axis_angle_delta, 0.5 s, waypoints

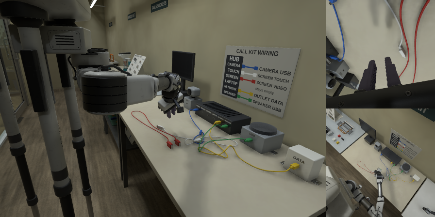R 575 41 95, 20 51 -83, -86 -32 -40, 19. Base. Camera 331 -759 425, 23 91 -34, 97 -24 2

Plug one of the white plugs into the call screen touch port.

position: -4.1 1.7 -4.2; rotation: 0.10 -0.19 0.98 17.9
base: 0.0 0.0 0.0
